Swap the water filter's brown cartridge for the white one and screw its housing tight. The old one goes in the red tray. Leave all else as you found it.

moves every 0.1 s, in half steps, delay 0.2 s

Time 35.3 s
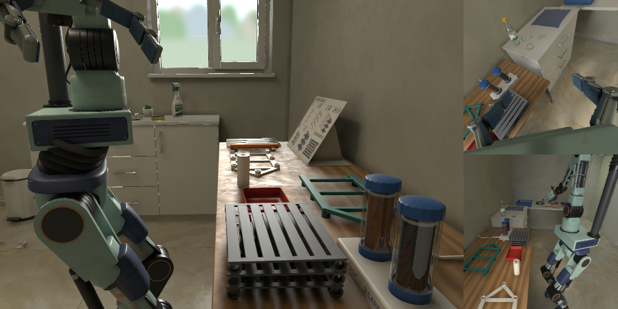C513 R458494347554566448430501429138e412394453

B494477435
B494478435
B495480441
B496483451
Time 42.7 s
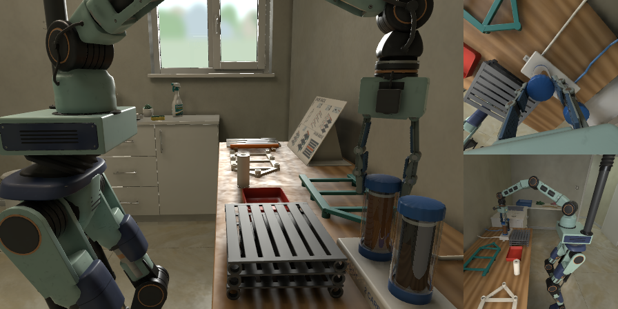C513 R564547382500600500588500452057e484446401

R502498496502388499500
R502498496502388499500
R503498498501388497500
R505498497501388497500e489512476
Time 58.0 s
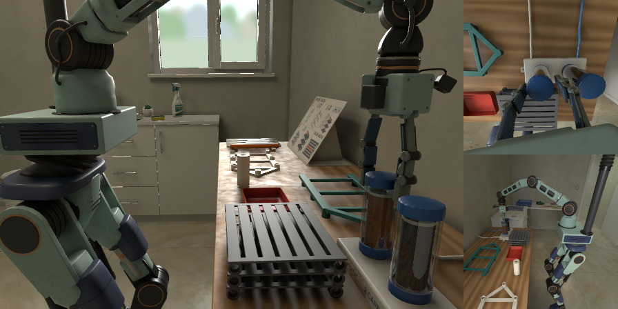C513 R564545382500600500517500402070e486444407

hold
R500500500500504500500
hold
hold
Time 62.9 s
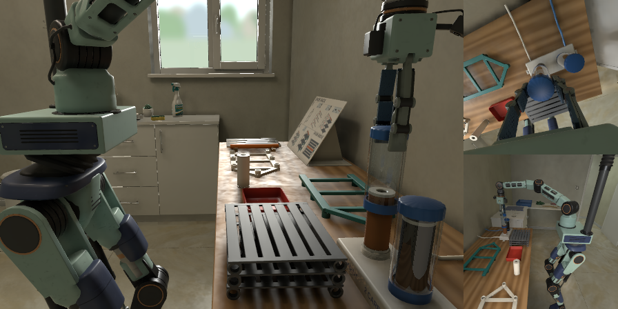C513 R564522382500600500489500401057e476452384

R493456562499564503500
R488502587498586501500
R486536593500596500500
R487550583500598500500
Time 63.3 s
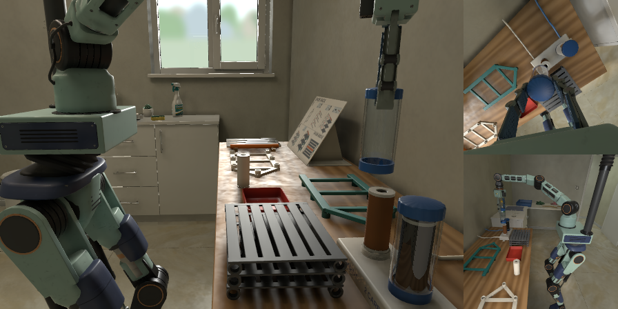C513 R563509391500600500455500411057e476444388

R491560573503602501500
R492564565503602501500e509496518
R492572558500600500500e515502519
R492578550500598500500
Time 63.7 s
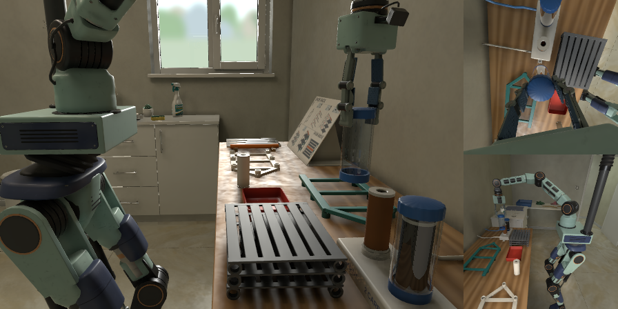C513 R561521409500600500406500465057e475438393

R494584542500596500500
R495588532500592500500
R497580521500572500500
R496568512500554500500
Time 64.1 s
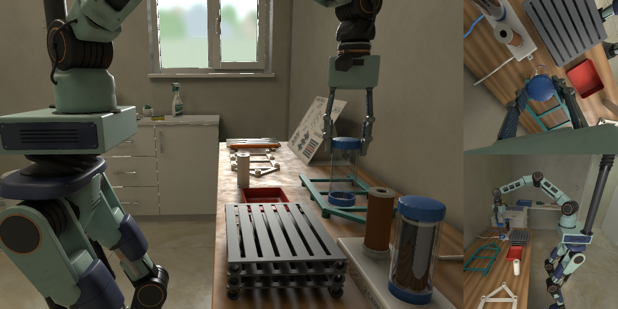C513 R560541419500600500410500544057e480439400

R498552504500532500500
R501540502500514500500e509522496
R500532500
R499526498
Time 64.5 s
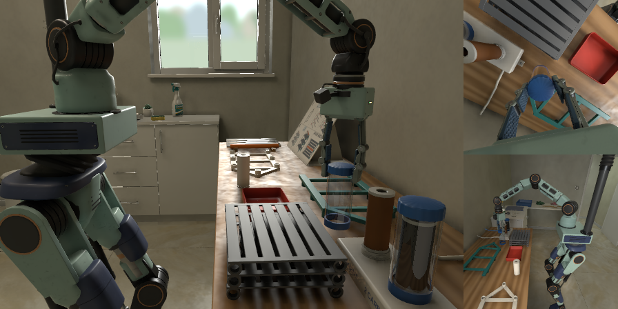C513 R559553421500600500424500566057e483443402

R500514500
R500506500
hold
hold
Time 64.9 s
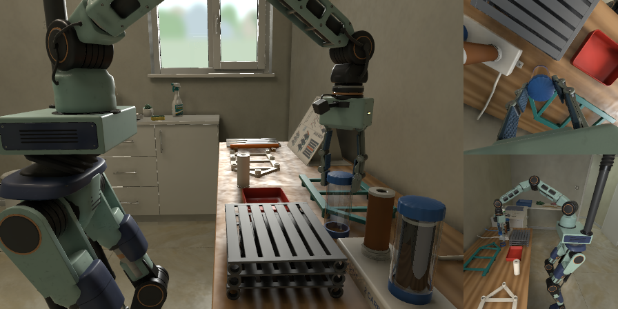C513 R559557421500600500425500566057e485446401

R500500500
hold
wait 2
R500500500500500500519
hold
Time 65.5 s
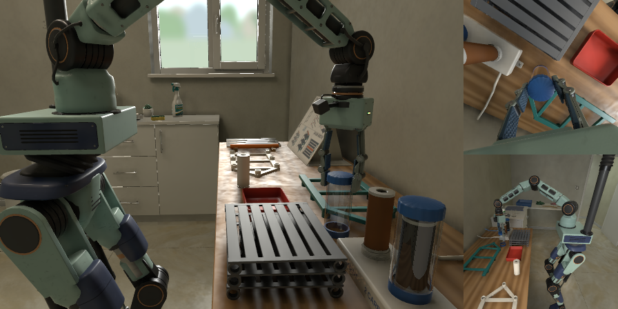C513 R559557421500600500425500566057e485446401

hold
hold
hold
hold
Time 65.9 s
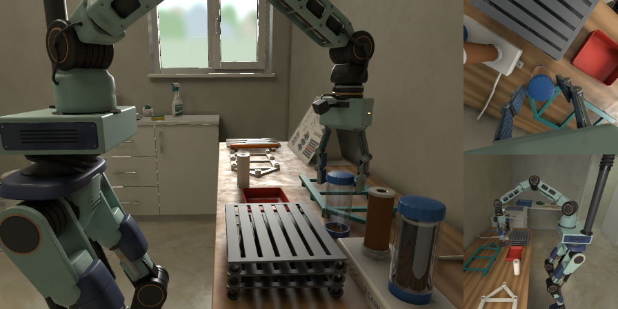C513 R559557421500600500425500566076e485446401

R500492500
R501468502
R499444496501506497500
R497428481498518489500
R493428459497536481494
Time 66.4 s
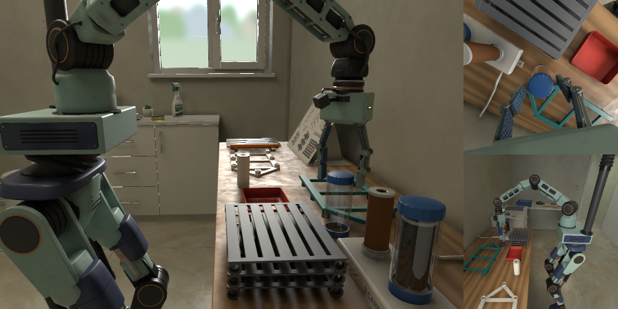C513 R559551421501600500426501567076e483442401

R487444432499556469500
R483466408503570460500
R484482398508578454500
R489498400514578452500
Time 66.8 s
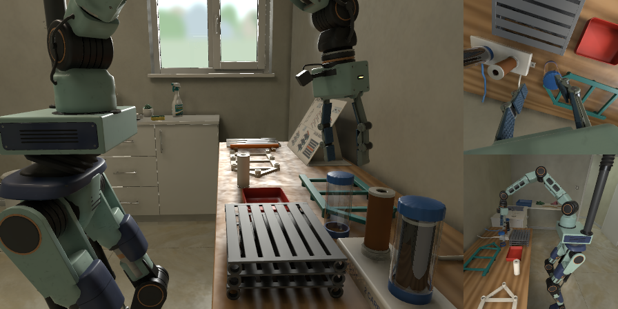C513 R557539410518598496452513587070e472429400

R500520405520572454500
R512540416520560458500
R525552448515540469500
R533558474510524482500
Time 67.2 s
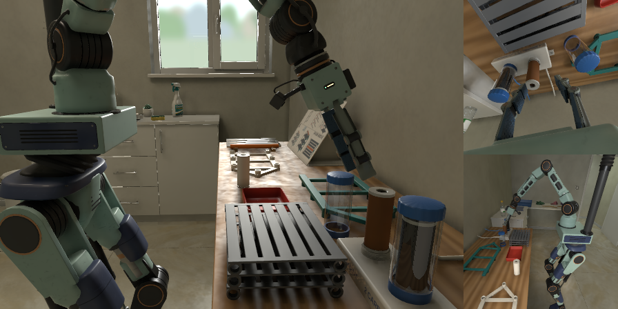C513 R556542386549586488514506599070e463417405

R536560486503512491500
R534556490
R530548495
R521536499498498501460
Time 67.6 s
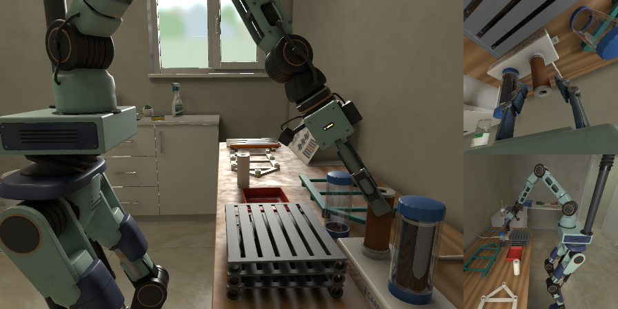C513 R562553382555582486526499597070e473424409

R509518499
R503504501
hold
hold
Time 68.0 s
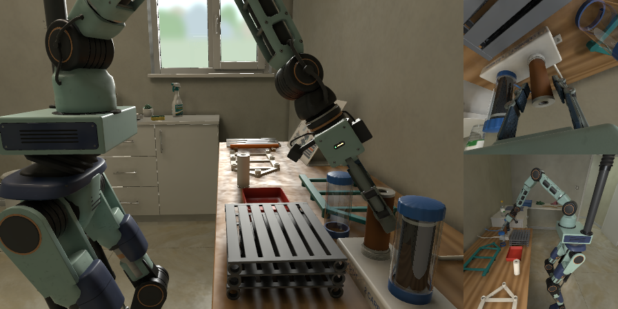C513 R565559381555582486525500597053e479430409

hold
hold
hold
R500478500
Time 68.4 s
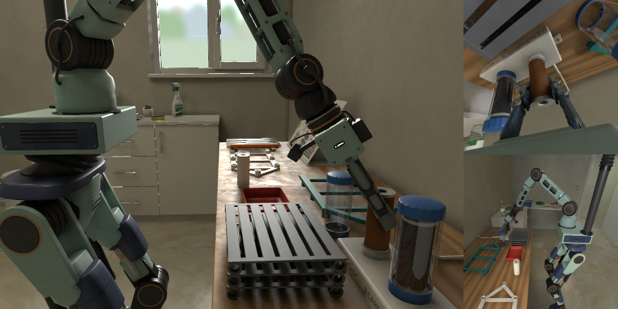C513 R565559381555582486525500597040e479430410

R498456501
R485446514
R469450530500498500500
R451462549500496500500
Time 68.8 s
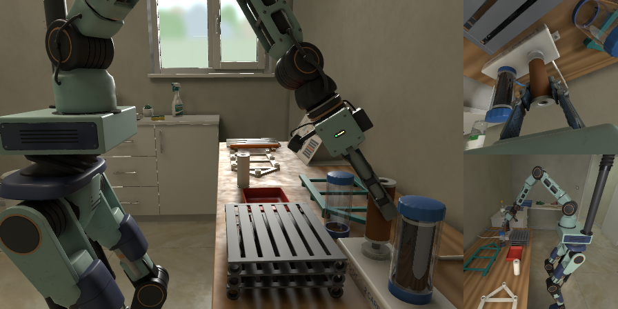C513 R565553381555582485525500597040e476428409

R437474568500494500500e474452570
R429486578501494502500e478458584
R431492584499492503500e479466581
R436498585499492503500
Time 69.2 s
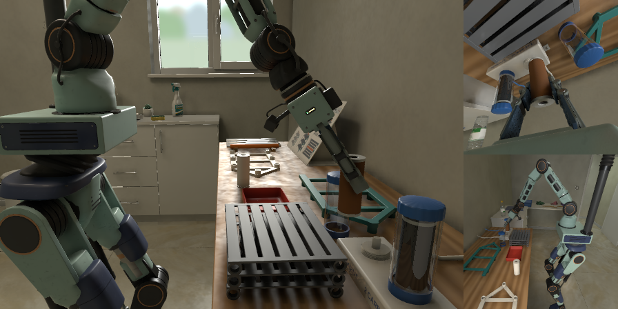C513 R554545394556582488522500598040e469417418

R438500588500492500500
R443504592500492500500
R449506593499492503500
R454510597499492503500
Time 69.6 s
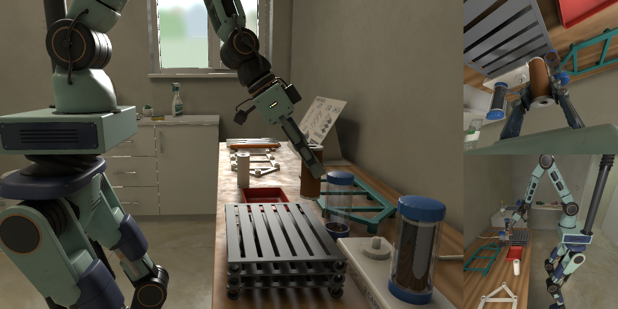C513 R540545413557582491516500599040e464410436

R458512600500492500500
R463518601500492500500
R469524599500492500500
R475530593500492500500
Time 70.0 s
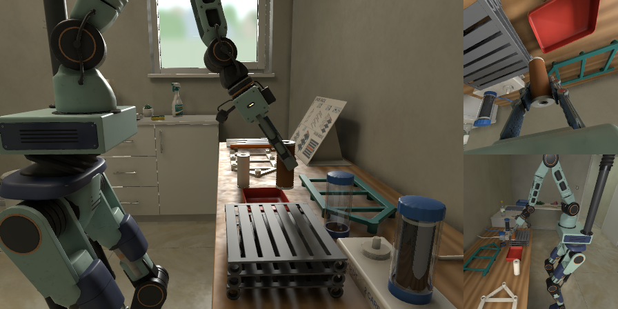C513 R530547434557582494510500599040e460409451

R479534581501494502500
R485540560
R491540537500496500500
R497526517
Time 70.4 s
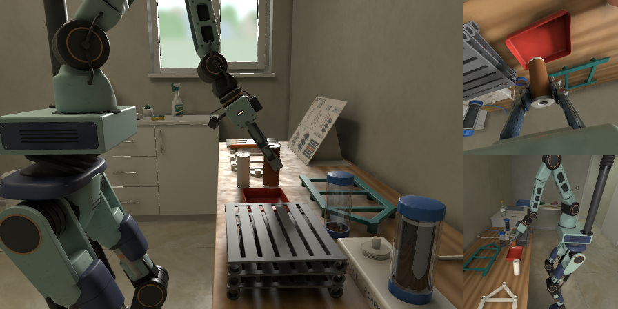C513 R525554453557582497506500600040e460413466

hold
hold
hold
R498520501
